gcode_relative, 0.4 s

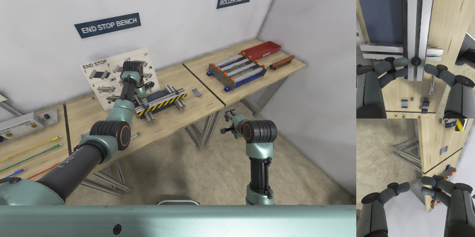R 482 -248 1037, 64 -2 -77, 74 31 60, 20, tips 0 -19 130, 12 18 130, -12 18 131. L 654 196 978, 1 0 -100, -87 -50 -1, 30, tips 0 25 129, 12 -22 131, -12 -22 131. Base. Head 0 54. Camera 127 0 1572, 58 0 -81, 0 -100 0

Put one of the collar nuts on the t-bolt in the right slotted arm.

T1 G91 G1 X-0.4 Y-0.1 Z0.2 A0.0 B0.0 C0.0 S19.9
T2 G91 G1 X-15.1 Y13.3 Z24.6 A0.3 B-10.3 C0.8 S31.8
T2 M100 (thumb) 0.0 0.1 1.0
